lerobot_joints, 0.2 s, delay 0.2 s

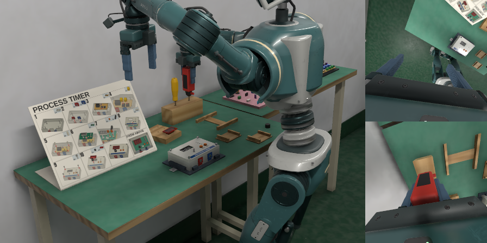R joints 69 45 -61 66 71 -95 124, 564 -368 168, 1 0 -100, -95 30 -1, 42. L joints 1 121 24 113 129 -98 33, 321 345 438, 0 0 -100, 0 -100 0, 110. Torso joints 450. Base. Camera -424 1418 818, 46 -80 -38, -87 -48 -4
{"right_j1.pos": 69.0, "right_j2.pos": 44.9, "right_j3.pos": -61.2, "right_j4.pos": 66.1, "right_j5.pos": 71.0, "right_j6.pos": -95.5, "right_j7.pos": 124.0, "right_grip.pos": 38, "left_j1.pos": 1.3, "left_j2.pos": 120.8, "left_j3.pos": 24.4, "left_j4.pos": 113.3, "left_j5.pos": 128.7, "left_j6.pos": -98.2, "left_j7.pos": 32.7, "left_grip.pos": 100, "t1.pos": 449.7, "forward.pos": 0.0, "left.pos": 0.0, "turn_left.pos": 0.0}

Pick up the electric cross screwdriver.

{"right_j1.pos": 70.2, "right_j2.pos": 45.2, "right_j3.pos": -60.7, "right_j4.pos": 66.8, "right_j5.pos": 71.3, "right_j6.pos": -97.2, "right_j7.pos": 124.3, "right_grip.pos": 29, "left_j1.pos": 1.5, "left_j2.pos": 120.7, "left_j3.pos": 24.3, "left_j4.pos": 113.4, "left_j5.pos": 128.7, "left_j6.pos": -98.3, "left_j7.pos": 32.7, "left_grip.pos": 100, "t1.pos": 449.8, "forward.pos": -0.1, "left.pos": 0.2, "turn_left.pos": 0.0}
